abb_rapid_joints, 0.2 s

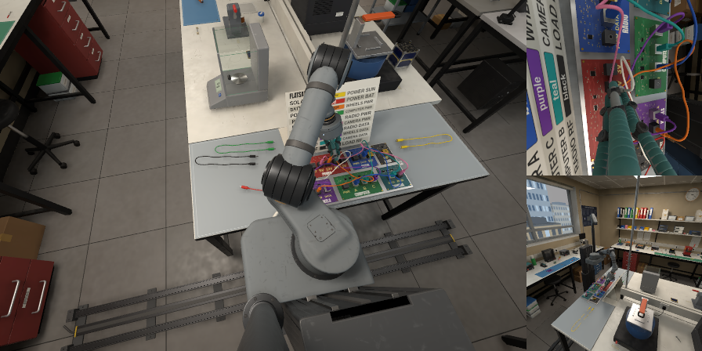R joints -23 55 60 95 -58 47 38, 446 -251 927, -31 -34 -88, -60 -65 47, 15. Torso joints 892. Base. Camera 2 158 1707, 46 -8 -89, -17 -98 0
MoveAbsJ [-23.2,55.4,59.8,95.1,-57.7,46.6,37.8], vmax, fine, tool0;
g_MoveTo 15.1;
Set_torso [892.2];
Set_base [0.0,0.0,0.0];

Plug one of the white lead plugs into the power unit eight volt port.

MoveAbsJ [-23.2,55.4,60.9,94.6,-57.7,45.9,38.4], vmax, fine, tool0;
g_MoveTo 5.6;
Set_base [0.0,-0.2,0.0];
